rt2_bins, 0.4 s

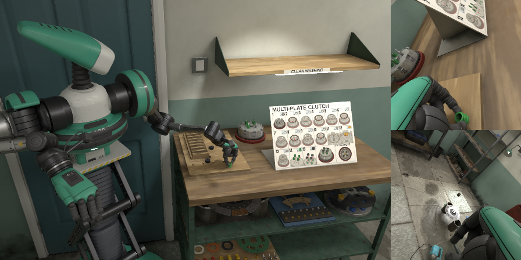R 485 -202 278, 13 2 -99, 97 21 13, 5, tips 15 32 125, 16 61 126, 7 43 74, -10 40 66, -21 39 59. L 286 523 39, -1 0 -100, -5 -100 0, 4, tips 15 -34 124, 16 -60 125, 7 -44 66, -10 -40 59, -21 -40 53. Base. Camera 1076 -389 801, -67 59 -44, 66 75 0

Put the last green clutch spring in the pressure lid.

0 128 128 128 128 128 128 242 128 128 128 128 128 128 128 128 128 128 128 128 128 128 128 123 144 159 134 131 126 255 128 128 128 128 128 128 128 127 126 127 127 127 128 127 126 128 128 128
